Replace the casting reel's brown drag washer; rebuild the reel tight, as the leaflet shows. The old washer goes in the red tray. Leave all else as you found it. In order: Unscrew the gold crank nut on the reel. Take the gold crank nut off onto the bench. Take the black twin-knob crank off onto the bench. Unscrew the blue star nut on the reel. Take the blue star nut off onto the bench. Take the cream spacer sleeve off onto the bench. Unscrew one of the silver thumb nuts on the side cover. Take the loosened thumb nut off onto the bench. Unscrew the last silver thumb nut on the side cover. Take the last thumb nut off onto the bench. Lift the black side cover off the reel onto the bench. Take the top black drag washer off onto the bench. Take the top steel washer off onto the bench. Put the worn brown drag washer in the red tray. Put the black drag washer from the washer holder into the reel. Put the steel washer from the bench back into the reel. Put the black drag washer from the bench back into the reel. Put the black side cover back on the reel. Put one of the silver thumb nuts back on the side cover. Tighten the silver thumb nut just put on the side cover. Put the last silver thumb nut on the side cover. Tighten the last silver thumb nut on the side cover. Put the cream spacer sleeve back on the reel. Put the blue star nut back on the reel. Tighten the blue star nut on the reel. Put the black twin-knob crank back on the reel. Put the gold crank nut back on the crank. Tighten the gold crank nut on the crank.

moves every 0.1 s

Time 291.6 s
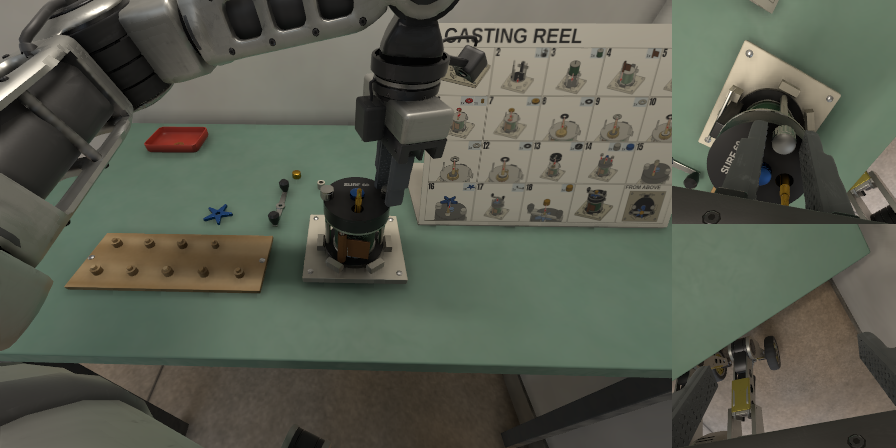C544 R617531278500600500593500463110e624504212 L517555319500600500524500403027e447516324 E522545

hold
L500501500500496500500
L500501500500475500500
L500500500500454500500
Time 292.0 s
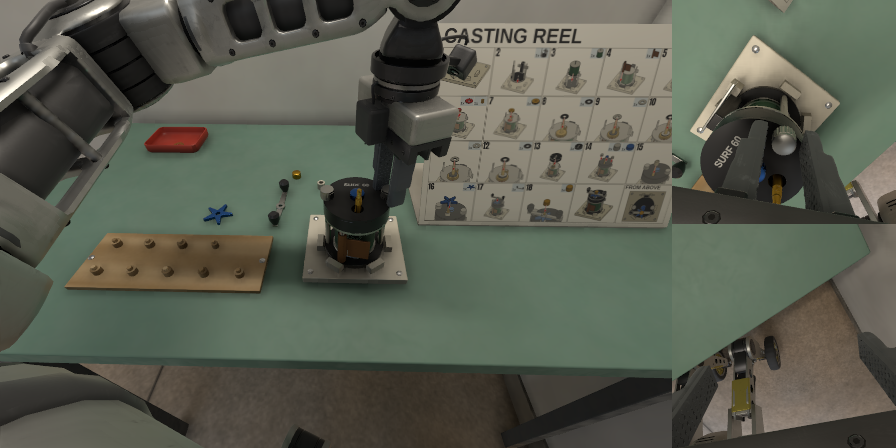C544 R617530278500600500593500463110e624504212 L517555320500600500548500412027e447516324 E522545

L500499500500444500500
L500500500500442500500e499493499
L500500500500442500500
L500500500500442500500
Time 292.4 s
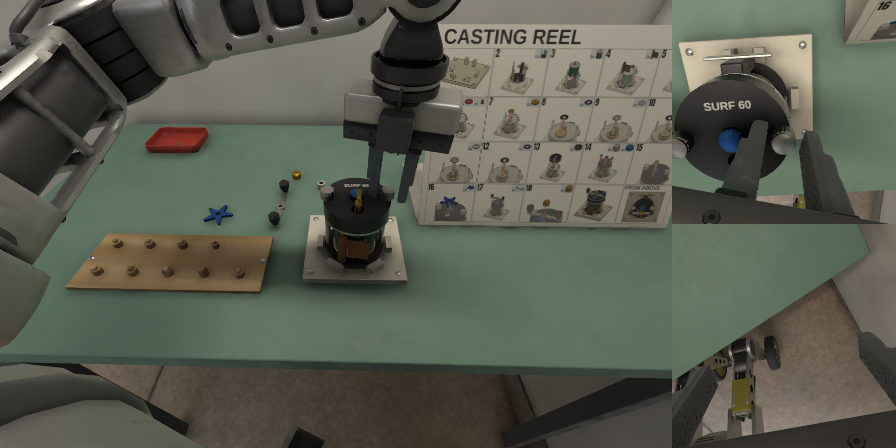C544 R616531278500600500593500463110e624504212 L517555320500600500598500480027e446514324 E522545

L499500500500441500500e499494499
L500500500500441500500
L500500500500442500500e499491498
L500500500499442500500
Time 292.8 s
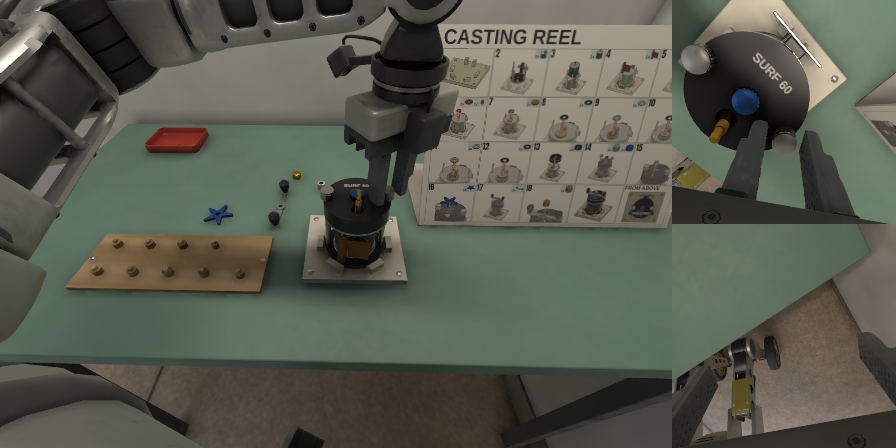C544 R617531278500600500593500463110e624504212 L517555319500600500578500563027e446511323 E522545

L500499500500442500500
L500500500500442500500
L500500500500442500500e499491498
L500500501500442500500
